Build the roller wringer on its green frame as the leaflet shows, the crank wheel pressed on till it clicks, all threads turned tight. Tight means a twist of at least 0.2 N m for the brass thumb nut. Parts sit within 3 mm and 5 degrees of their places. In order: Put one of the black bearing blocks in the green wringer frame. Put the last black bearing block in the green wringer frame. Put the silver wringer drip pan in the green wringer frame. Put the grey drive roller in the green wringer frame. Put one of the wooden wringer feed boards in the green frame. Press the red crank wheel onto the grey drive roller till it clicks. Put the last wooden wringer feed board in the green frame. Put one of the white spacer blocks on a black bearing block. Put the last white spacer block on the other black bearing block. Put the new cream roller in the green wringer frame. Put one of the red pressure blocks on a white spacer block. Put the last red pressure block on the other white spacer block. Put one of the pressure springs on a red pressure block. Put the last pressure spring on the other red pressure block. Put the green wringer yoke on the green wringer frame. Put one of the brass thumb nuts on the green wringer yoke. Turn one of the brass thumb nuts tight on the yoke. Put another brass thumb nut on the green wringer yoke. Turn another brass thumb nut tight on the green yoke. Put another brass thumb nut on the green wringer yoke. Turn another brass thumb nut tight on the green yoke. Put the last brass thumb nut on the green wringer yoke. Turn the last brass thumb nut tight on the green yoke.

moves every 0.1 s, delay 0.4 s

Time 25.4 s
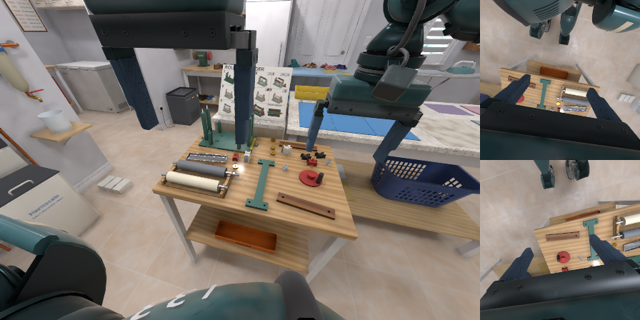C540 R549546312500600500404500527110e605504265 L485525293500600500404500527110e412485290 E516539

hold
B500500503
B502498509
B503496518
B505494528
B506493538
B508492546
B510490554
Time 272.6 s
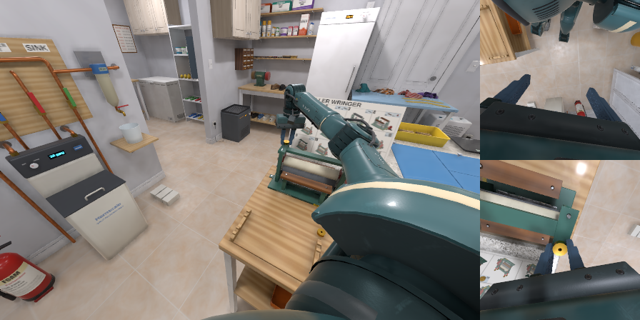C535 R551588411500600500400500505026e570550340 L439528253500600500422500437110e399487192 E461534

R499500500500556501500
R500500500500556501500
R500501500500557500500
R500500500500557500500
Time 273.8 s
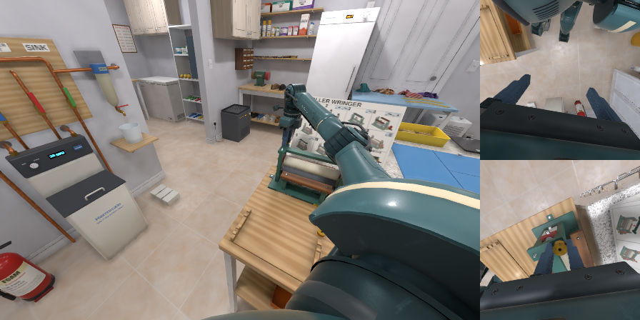C535 R551588411499600500578501562026e568552340 L439528253500600500422500437110e399487192 E461534

R499500499500557500500e497506500
R499500499500557500500
R499500499500556501500
R499500499500556501500
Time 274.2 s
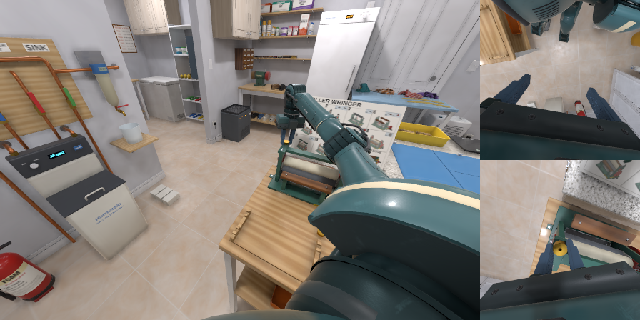C535 R551588412499600500599501485026e567553340 L439528253500600500422500437110e399487192 E461534

R499500499500557501500
R499500499500557500500
R499500500500557500500
R499500500500556501500
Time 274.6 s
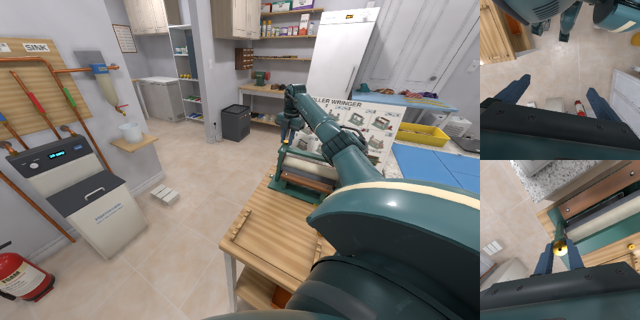C535 R551588411499600501555501417026e566555341 L439528253500600500422500437110e399487192 E461534

R499500500500556501500
R499500500500557500500e493506501
R499500500500555500500
R499500500500538501500
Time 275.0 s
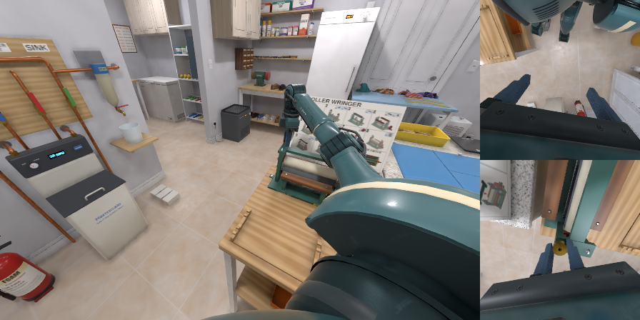C535 R551588411500600501476500403026e565556341 L439528253500600500422500437110e399487192 E461534

R499500500500516501500
hold
R499500500500500500500
R499500500500500500510
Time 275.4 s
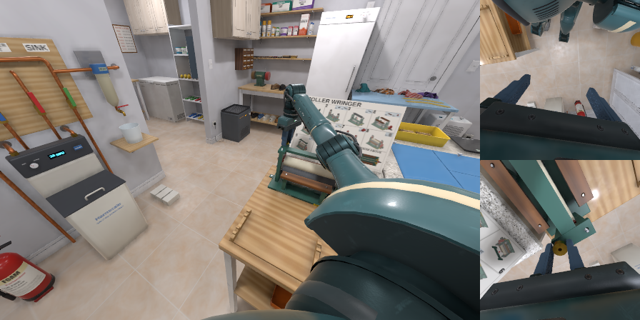C535 R551588411500600500414500449026e563558341 L439528253500600500422500437110e399487192 E461534

R499500500500500500508
hold
hold
R501500500500498500500
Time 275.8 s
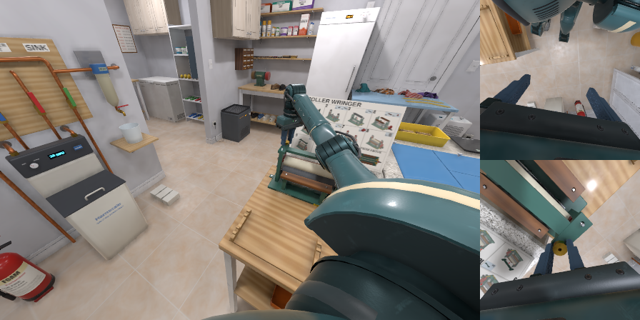C535 R551588411500600500411500455026e563558341 L439528253500600500422500437110e399487192 E461534

R501500500500481500500
R500500500500459500500
R500500500500447500500
R500500500500444500500
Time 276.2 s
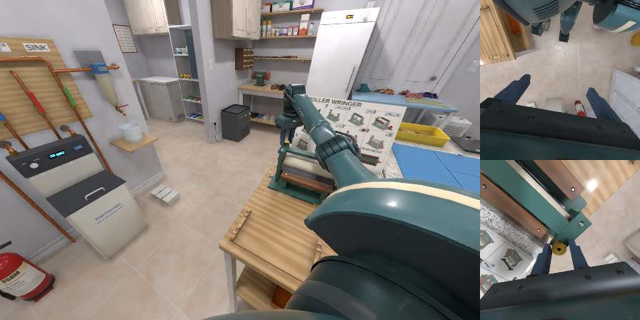C535 R550588411500600500411500455034e563558341 L439528253500600500422500437110e399487192 E461534

R500500500500443500500
R500500500500443500500
R500500500500444500500
R500500500500443500500
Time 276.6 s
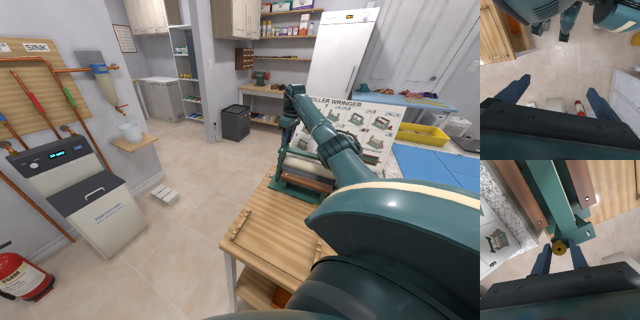C535 R551588411499600500451500413034e565557341 L439528253500600500422500437110e399487192 E461534

R500500501500443500500
R500500501500443500500
R500500500500443500500
R500500500500443500500
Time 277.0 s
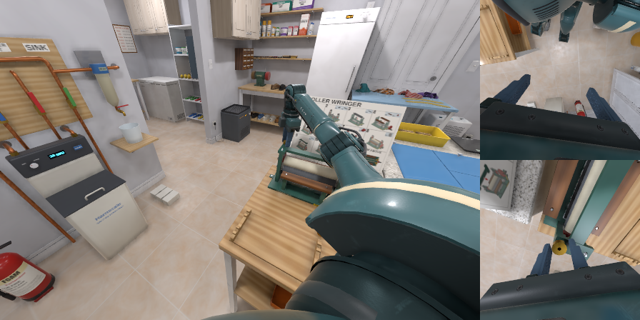C535 R551588411499600500531500405034e567555341 L439528253500600500422500437110e399487192 E461534

R500500500500444500500
R500500500500444500500
R500499500500444500500
R500499500500444500500e500500499
